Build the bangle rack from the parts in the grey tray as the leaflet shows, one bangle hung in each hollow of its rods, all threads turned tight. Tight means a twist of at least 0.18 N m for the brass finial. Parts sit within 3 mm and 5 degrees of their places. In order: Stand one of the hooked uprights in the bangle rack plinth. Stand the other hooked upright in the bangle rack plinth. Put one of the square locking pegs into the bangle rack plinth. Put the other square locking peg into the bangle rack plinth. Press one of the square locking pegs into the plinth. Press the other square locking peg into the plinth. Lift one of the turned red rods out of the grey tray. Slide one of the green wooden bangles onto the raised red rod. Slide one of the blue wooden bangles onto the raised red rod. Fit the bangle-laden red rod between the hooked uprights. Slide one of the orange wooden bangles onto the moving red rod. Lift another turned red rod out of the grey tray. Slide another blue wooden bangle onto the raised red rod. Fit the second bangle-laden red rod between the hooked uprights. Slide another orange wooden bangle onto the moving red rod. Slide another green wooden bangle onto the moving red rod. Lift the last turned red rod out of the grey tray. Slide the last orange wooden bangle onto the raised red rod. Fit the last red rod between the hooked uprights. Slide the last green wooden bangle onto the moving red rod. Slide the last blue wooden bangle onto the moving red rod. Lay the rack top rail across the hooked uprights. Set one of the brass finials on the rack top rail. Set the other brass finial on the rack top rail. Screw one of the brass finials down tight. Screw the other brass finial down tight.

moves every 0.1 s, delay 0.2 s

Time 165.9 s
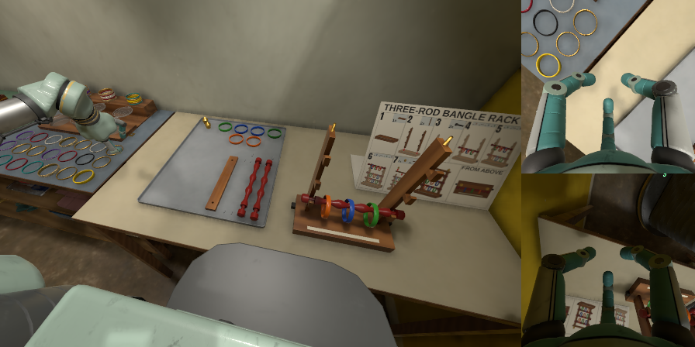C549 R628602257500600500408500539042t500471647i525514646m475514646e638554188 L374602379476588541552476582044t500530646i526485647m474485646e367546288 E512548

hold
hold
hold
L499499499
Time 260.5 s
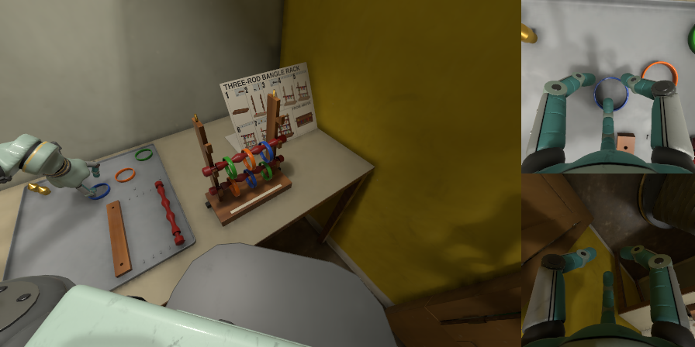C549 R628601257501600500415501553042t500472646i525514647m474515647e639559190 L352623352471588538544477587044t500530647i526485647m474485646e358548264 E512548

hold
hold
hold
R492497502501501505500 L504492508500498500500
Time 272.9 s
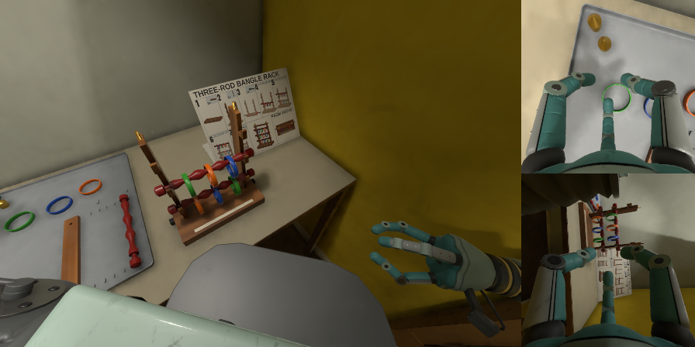C549 R557589285407510534515423562042t500472646i525514647m474515647e644556208 L301617322466588531526477594044t500530647i526485647m474485646e359532253 E512548

hold
hold
hold
B497503498
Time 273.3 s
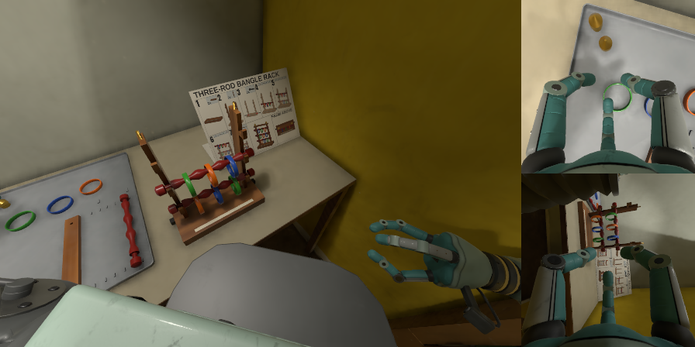C548 R557589286407510535515423562042t500472646i525514647m474515647e644556209 L301617322466588532526476594044t500530647i526485647m474485646e359532254 E512548

B488511492
B476522485
B466530480
B462533478
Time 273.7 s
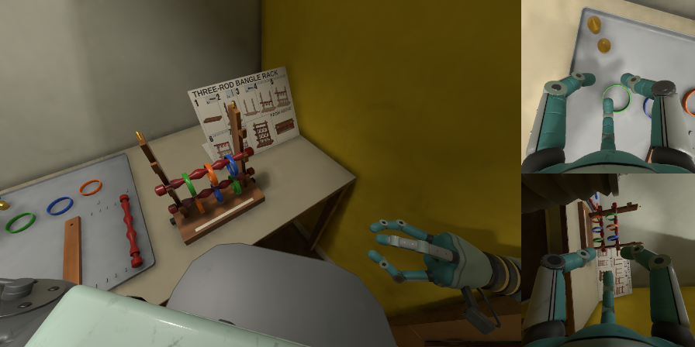C549 R557589285407510535516424563042t500472646i525514647m474515647e644556209 L300616321465588531526477594044t500530647i526485647m474485646e358532252 E512548

B465531479
B474524484
B486513491
B492507495
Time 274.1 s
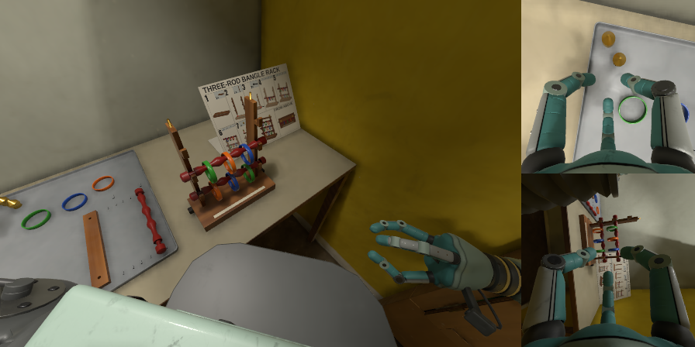C548 R558588286407510535515423562042t500472646i525514647m474515647e648556212 L302617323466588532525476594044t500530647i526485647m474485646e362532255 E512548

B487511492
B475522485
B464531479
B460534478
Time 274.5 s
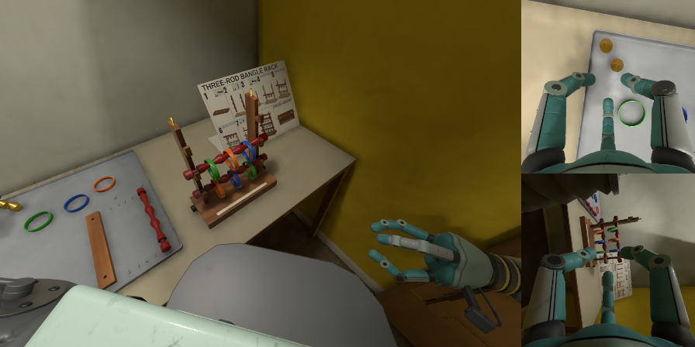C549 R557590285407509535516424563042t500472646i525514647m474515647e643555208 L300615321465588531526477594044t500530647i526485647m474485646e358531251 E512548

B464531480
B474523485
B488511492
B493506495
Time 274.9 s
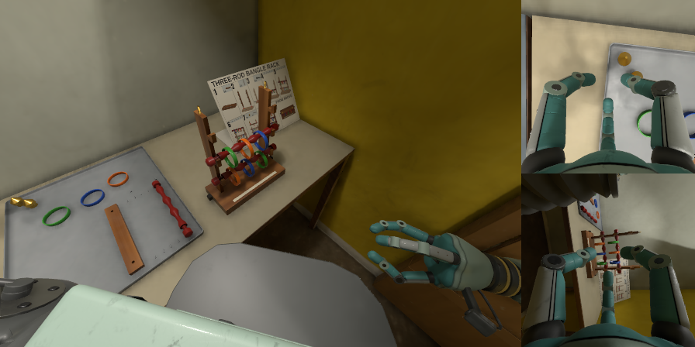C548 R558588286407510535515423562042t500472646i525514647m474515647e648556212 L302617323466588532525476594044t500530647i526485647m474485646e363532256 E512548

B486512491
B474524484
B465532480
B461535479
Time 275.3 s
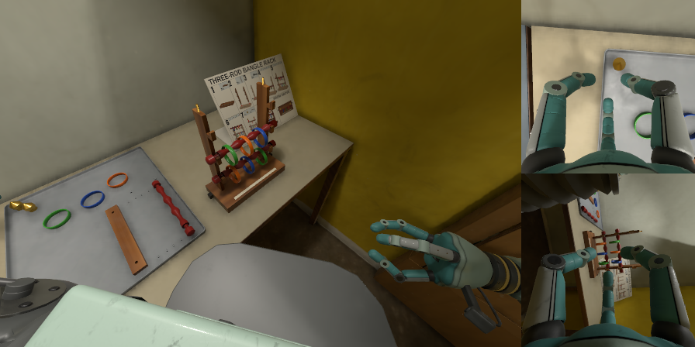C549 R557590285407509535516424563042t500472646i525514647m474515647e643555208 L300615321464588531526478594044t500530647i526485647m474485646e357531251 E512548

B464532481
B474523486
B488511493
hold
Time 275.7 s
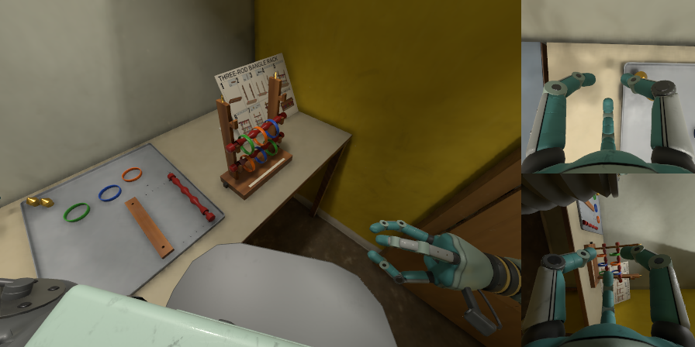C548 R558588286407510535515423562042t500472646i525514647m474515647e648556212 L302617323466588532525476594044t500530647i526485647m474485646e363532256 E512548

hold
hold
hold
hold
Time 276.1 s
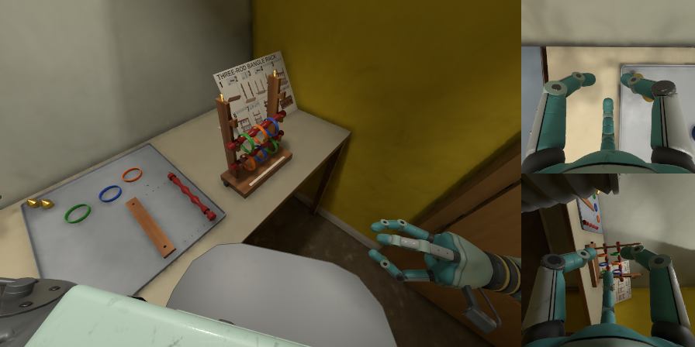C549 R557589285407510535516424563042t500472646i525514647m474515647e643556208 L301616322465588531526477594044t500530647i526485647m474485646e358531252 E512548

hold
hold
hold
hold
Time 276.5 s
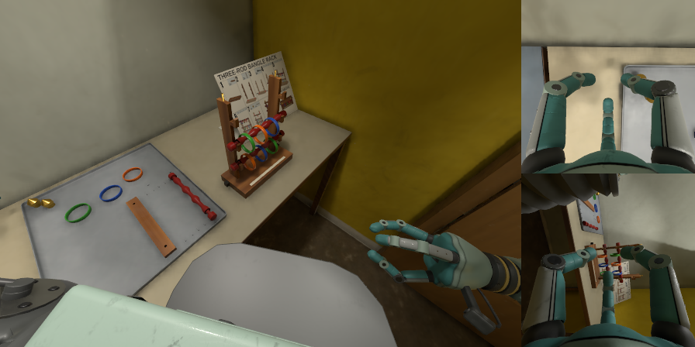C548 R557588286407510535515423562042t500472646i525514647m474515647e645556209 L301617322466588532526476594044t500530647i526485647m474485646e360532254 E512548

hold
hold
L509498500499501499500t500501500i501500500
L520498502498503499500
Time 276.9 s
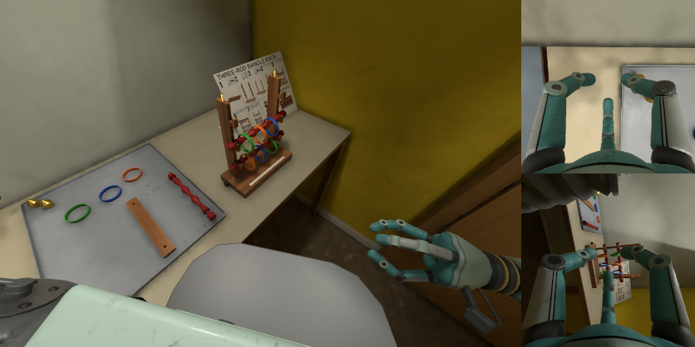C549 R557589286407510535515423562042t500472646i525514647m474515647e644556208 L301617322466588532526477594044t500530647i526485647m474485646e359532253 E512548

L538497505496505498500
L552496507494507497500
L565496509493509495500
L570496510492510494500
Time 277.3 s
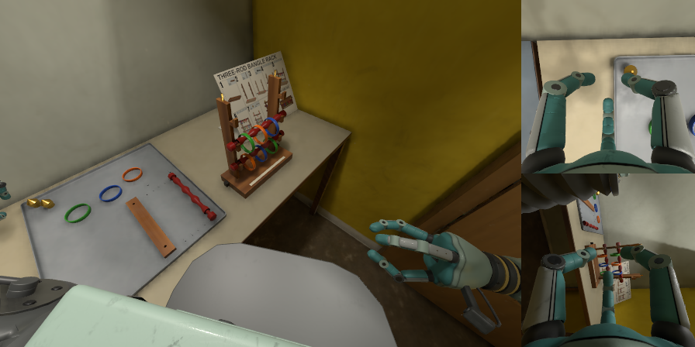C549 R557589286407510535515423562042t500472646i525514647m474515647e645556208 L310616323468590530529479593045t500531647i526485647m474485646e360529253 E512548

L573497511492511494500
L573496511492511495500e504491509
L574497511492510495500e503496511
L573496511492510494500
